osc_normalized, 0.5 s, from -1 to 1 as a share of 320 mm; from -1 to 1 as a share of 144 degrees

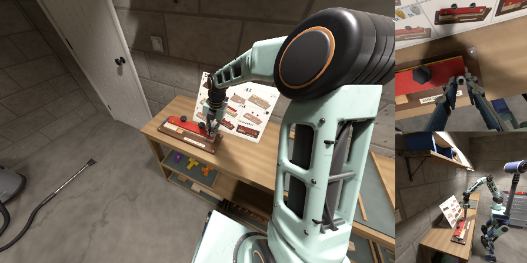R 434 307 84, -1 0 -100, 2 -100 0, 21. Base. Camera -10 170 609, 59 30 -75, 45 -89 0

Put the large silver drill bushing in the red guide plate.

[0.001, 0.002, -0.037, 0.000, 0.000, 0.000, 0.86, 0.000, 0.000, 0.000]
